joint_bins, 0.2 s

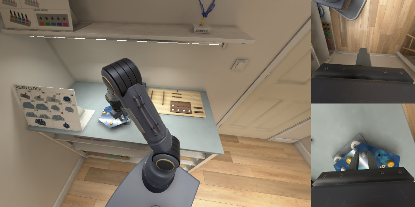R joints -23 38 -39 104 4 41 -8, 456 -260 48, 0 -1 -100, 6 100 -1, 22. L joints 61 -33 12 120 -6 76 -21, 171 380 251, 1 0 -100, -48 88 0, 0. Torso joints 535. Base. Head -54 49. Camera 17 -63 687, 39 -53 -75, -81 -59 0

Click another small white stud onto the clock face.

127 127 128 128 128 129 129 64 128 128 128 128 128 128 128 0 128 128 128 128 128 128
